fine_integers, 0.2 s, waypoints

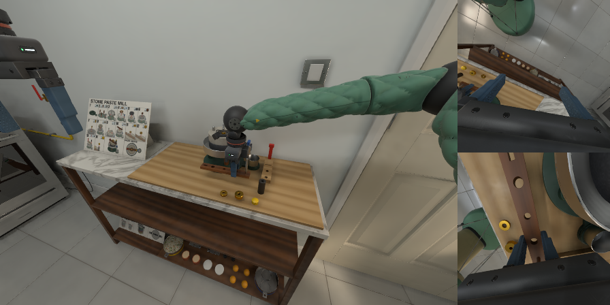R 629 13 77, 0 0 -100, 97 -25 0, 29. L 376 346 354, 0 0 -100, 0 100 0, 110. Camera 150 9 447, 86 5 -51, 6 -100 0
62929,1299,7742,-24811,-19234,-4,2931,37599,34638,35380,0,-31394,18,11000

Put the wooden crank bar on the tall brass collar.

63798,1448,12926,-24807,-19238,-12,1950,37549,34651,35401,1,-31407,8,11000
